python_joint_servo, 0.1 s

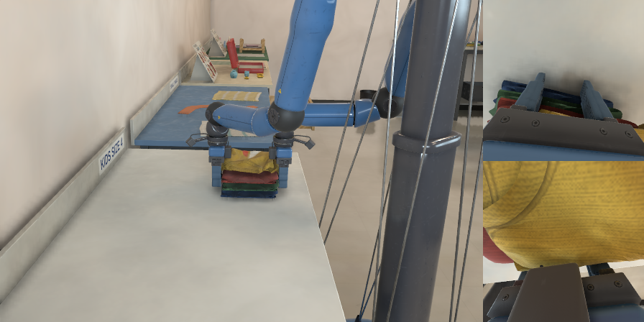R joints -45 5 82 0 -87 -9, 354 55 23, 0 0 -100, 80 -60 0, 60. L joints 1 8 78 0 -86 -129, 484 227 23, 0 0 -100, 79 -61 0, 60. Torso joints 794. Base. Camera -807 1113 605, 75 -58 -31, -60 -80 2
right.servo_j([-0.779, 0.093, 1.425, -0.001, -1.521, -0.149])
right.gripper.move(0.060)
left.servo_j([0.025, 0.146, 1.360, -0.004, -1.505, -2.256])
left.gripper.move(0.060)
torso.move(0.794)
base.move(0.000, 0.000, 0.000)

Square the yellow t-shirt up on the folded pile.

right.servo_j([-0.781, 0.081, 1.441, -0.004, -1.518, -0.139])
left.servo_j([0.034, 0.149, 1.359, 0.004, -1.504, -2.248])
